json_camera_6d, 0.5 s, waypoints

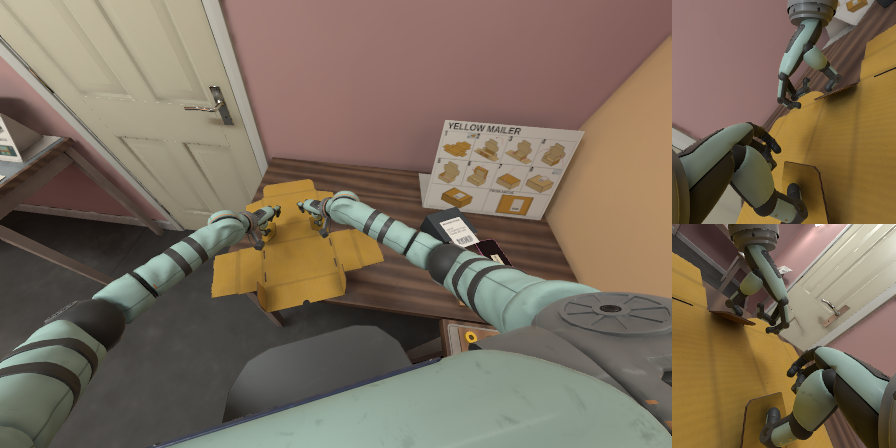R -92 -21 768, -21 44 87, -75 -65 15, 29, tips 12 11 91, 13 68 91, 5 36 63. L -207 0 752, 9 38 92, -42 85 -31, 29, tips 12 -11 90, 13 -68 91, 5 -37 63. Base. Head -14 52. Camera 1454, 1 -58 -82
{"right": {"position": [-0.092, -0.021, 0.768], "rotation": [-0.630, 0.624, -0.463, -0.749, -0.646, 0.148], "gripper": 0.029, "thumb": [0.012, 0.011, 0.091], "index": [0.013, 0.068, 0.091], "middle": [0.005, 0.036, 0.063]}, "left": {"position": [-0.207, 0.000, 0.752], "rotation": [0.905, 0.352, -0.240, -0.415, 0.854, -0.312], "gripper": 0.029, "thumb": [0.012, -0.011, 0.090], "index": [0.013, -0.068, 0.091], "middle": [0.005, -0.037, 0.063]}, "base": [0.000, 0.000, 0.000], "head": [-0.244, 0.908]}

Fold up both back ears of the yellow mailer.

{"right": {"position": [-0.106, -0.005, 0.787], "rotation": [-0.630, 0.625, -0.461, -0.749, -0.646, 0.146], "gripper": 0.029, "thumb": [0.013, 0.010, 0.090], "index": [0.013, 0.069, 0.091], "middle": [0.005, 0.036, 0.062]}, "left": {"position": [-0.194, 0.012, 0.775], "rotation": [0.905, 0.353, -0.239, -0.416, 0.855, -0.310], "gripper": 0.029, "thumb": [0.012, -0.010, 0.090], "index": [0.013, -0.068, 0.092], "middle": [0.005, -0.037, 0.062]}, "base": [0.000, 0.000, 0.001], "head": [-0.243, 0.908]}
